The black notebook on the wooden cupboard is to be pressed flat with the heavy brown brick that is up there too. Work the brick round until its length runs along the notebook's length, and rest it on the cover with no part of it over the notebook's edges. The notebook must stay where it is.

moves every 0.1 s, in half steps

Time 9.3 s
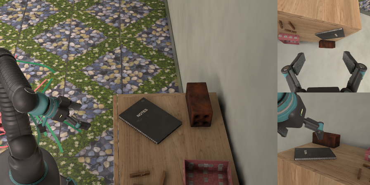C543 R457790534575560528462504592096e370782600

hold
R513498507496498500500
R532496517488494502500
R553494531480488506500
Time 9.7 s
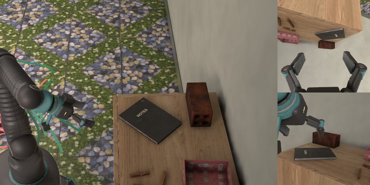C543 R461789536573562527459509591096e369781599

R572494541474484507500
R584494548470482507500
R589494548467482506500
R589496548467482506500
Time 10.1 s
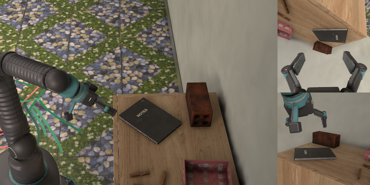C543 R479788546566572521447526581096e369781591

R589498548469482505500
R590498550469482505500
R589500548470482507500
R589504548468482508500
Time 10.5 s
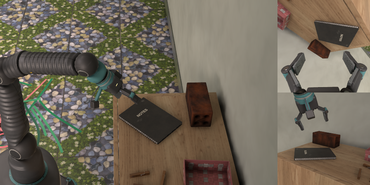C543 R498788556559580512435539565096e379780583

R589506548467482506500
R588506551469482505500
R587506549470482507500
R589508548470482507500
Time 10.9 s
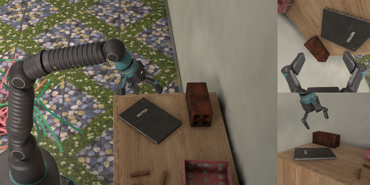C543 R517790567554584500425548545096e396781580

R589512548469482505500
R587514549469482505500
R587516549470482507500
R588520546468482508500
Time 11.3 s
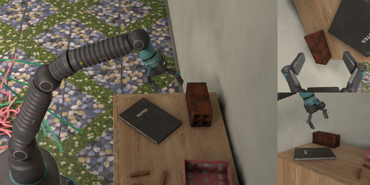C543 R536793577550586487417551522096e418787583

R587524544467482506500
R579526542472482506500
R567528537475484504500
R551524527480488504500
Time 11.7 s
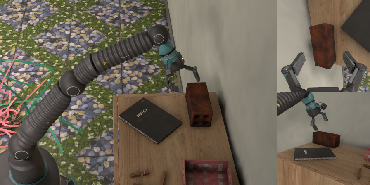C543 R552799586548584476413550501096e440800589

R533518519486492503500
R518512508492496502500
hold
R502500499
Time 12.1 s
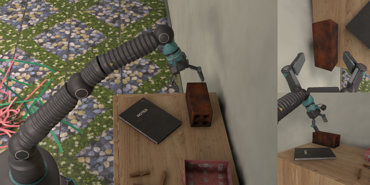C543 R555801588548583472413549496096e447805592

hold
hold
hold
hold
R511520494499500503500
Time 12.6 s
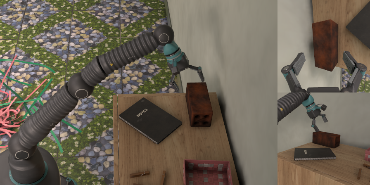C543 R555801587548583472413549496096e448806592

R525540487500500504500
R537562485500500509500
R538568487500500509500
R536568490500500509500
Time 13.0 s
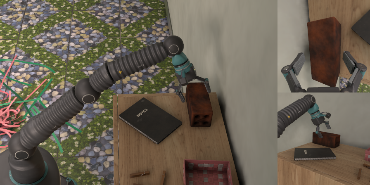C543 R563814584543586472410543496096e454811591

R523554492499500507500
R513542495499500507500
R505528497499500507500
R496512497501500506500
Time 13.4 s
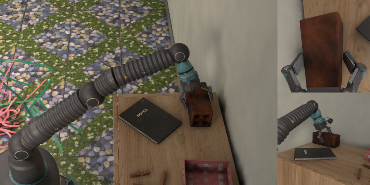C543 R566822583538588472408539496096e458816591

R486504499499500507500
R477502499498500510500
R473500501499500512500
R479500500500500509500
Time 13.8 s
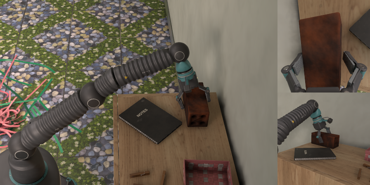C543 R562822583533590472406534496096e459817591

R488500499
R498502501
R505506502
R508512502
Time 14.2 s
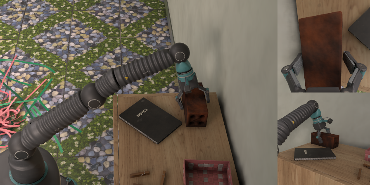C543 R562823583532591472405532496096e460818591

R504514500501500502460
R500510500501500502460
R502510499499500503460
hold
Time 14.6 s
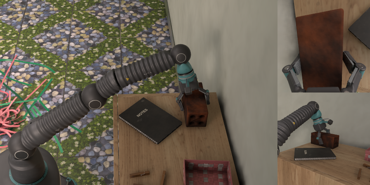C543 R562825583530591472405530496094e460818591

R503504501499500498490
R503504501499500498490
R503504501499500498490
hold
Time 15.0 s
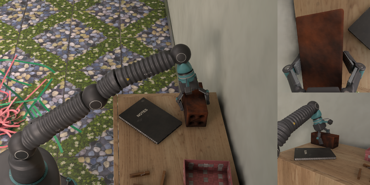C543 R562824583530591472405530496093e461819591

hold
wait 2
R500500500
R496496500
R496494500
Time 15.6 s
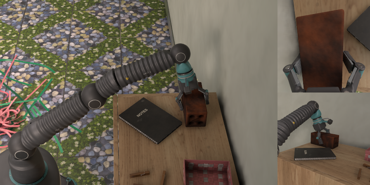C543 R561824583530591472405530496092e460818591

R496492500
R494490501
R493488499501500497490
R491488500501500497490
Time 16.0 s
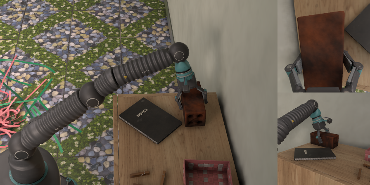C543 R560822583530591472405530496089e458816591

R490488498499500498490
R490488498499500498490
R491488500
R488490499501500497490
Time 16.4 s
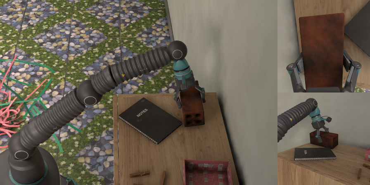C543 R558820583530591472405530496085e456813591

R488488499501500497490
R493476499500500496490
R497464499500500491490
R486444499500500491490
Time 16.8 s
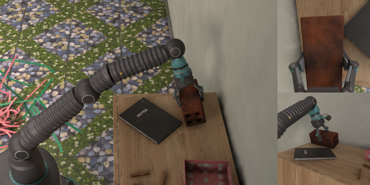C543 R557817583532590472406533496080e454811590

R466430495500496496460
R447436490499486503490
R434444483499476512490
R432458479499470514490
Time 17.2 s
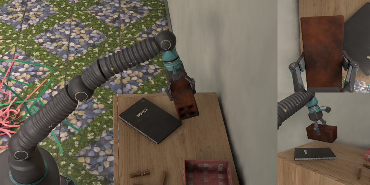C543 R546805580531592476405528484080e448806589

R440476480496468514500
R442484481496468514500
R443486483496466514500
R444490480494466514500
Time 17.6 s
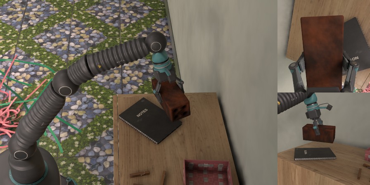C543 R534804576527594480410517459080e434795585

R441490479493466513500
R445490482493466513500
R444492480493468513500
R449494482492470511500
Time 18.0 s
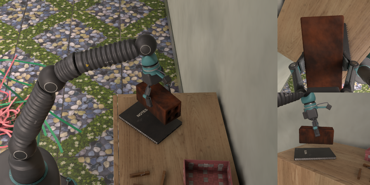C543 R523805572523595481422506437080e422789583

R455496483493474508500
R467494488495480507500
R478494493496488505500
R489494497
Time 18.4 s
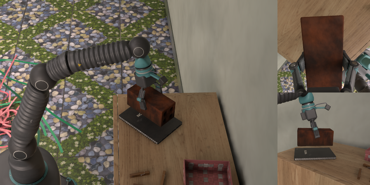C543 R517805569522596480431500427080e415786582

hold
R498492501500500500500
hold
R496490502
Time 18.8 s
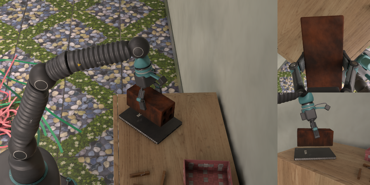C543 R517805569522596480431500427080e414786582

hold
R496490500
R496490500
hold
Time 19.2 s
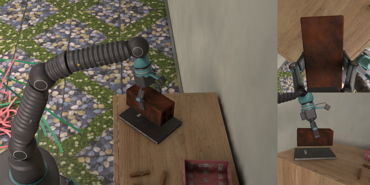C543 R516805569522596480431500427080e414785582

hold
hold
R499506503503500501500
R502522504506500499500
R504530503506500499500
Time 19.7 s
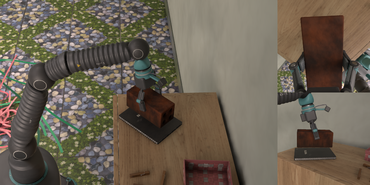C543 R517807569522596481431501427080e413785582

R499528503504500500500
R498524501
R496518502502498499500
R498510501
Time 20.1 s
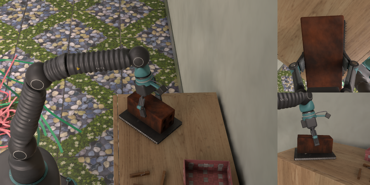C543 R517815570522596484431503427080e410784582

R498504501
R498498501
hold
hold
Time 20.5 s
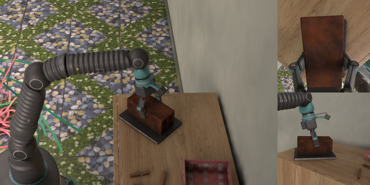C543 R517817570523596483432503427080e410784582

R498504501502500499516
hold
hold
hold
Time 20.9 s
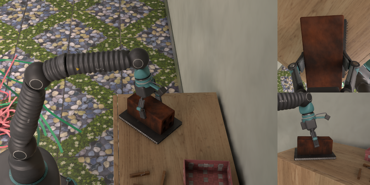C543 R517817570523596483432504427087e410784582

hold
hold
R497492499499500503500
R494476501497500504500
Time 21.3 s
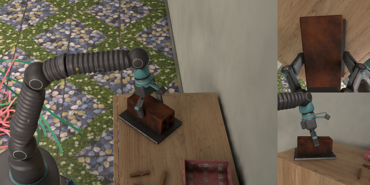C543 R517817570522596484432503427096e410784582

R488456504496500505500
R486436508
R479424511
R469418514
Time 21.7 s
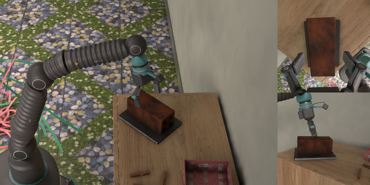C543 R514804571521596482432501427096e412785582

R460420514499502498500
R456430515
R456448512499500498500
R466466509499500498500
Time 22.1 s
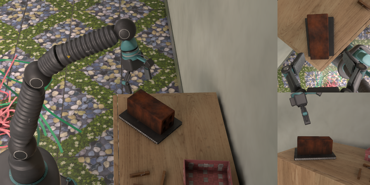C543 R504789574522596481432501427096e409784583

R480482504
R492492502
hold
hold
hold
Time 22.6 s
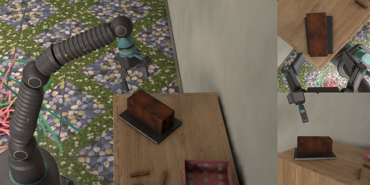C543 R502787575522596481431501427096e408784583

hold
hold
R503502501
hold
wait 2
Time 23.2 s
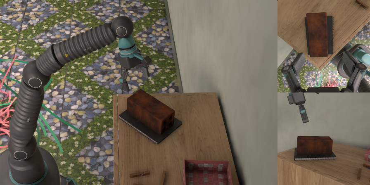C543 R503787575522596481431501427096e408784583

hold
hold
hold
hold
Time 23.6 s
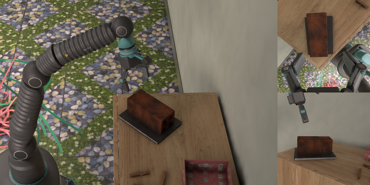C543 R503787575522596481431501427096e408784583

hold
hold
hold
hold
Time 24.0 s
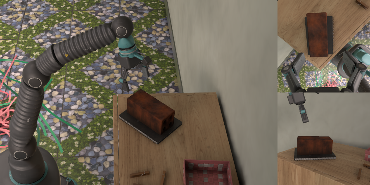C543 R503787575522596481431501427096e408784583

done
